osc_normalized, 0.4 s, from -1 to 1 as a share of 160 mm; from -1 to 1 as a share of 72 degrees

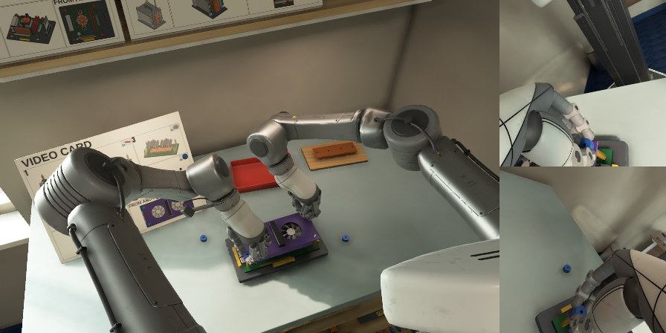R 607 -86 904, -1 0 -100, -82 -57 1, 7, tips 17 40 133, 26 62 135, 6 64 135, -11 45 63. L 528 98 904, 0 0 -100, 83 56 0, 8, tips 17 -40 134, 26 -64 135, 6 -63 134, -11 -44 64. Base. Camera 33 223 1734, 67 -19 -72, -31 -95 -3

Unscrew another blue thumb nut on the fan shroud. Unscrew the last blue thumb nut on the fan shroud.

[-0.003, -0.002, 0.001, 0.003, -0.003, 0.256, 1.00, -0.003, -0.026, 0.010, 0.006, 0.005, 0.001, 0.001, 0.014, 0.010, 0.000, 0.009, -0.011, -0.007, -0.005, -0.001, 0.000, 0.002, 0.259, 1.00, 0.000, 0.027, 0.010, 0.005, -0.016, 0.007, 0.003, -0.018, 0.010, 0.000, -0.004, -0.012, 0.000, 0.000, 0.000]
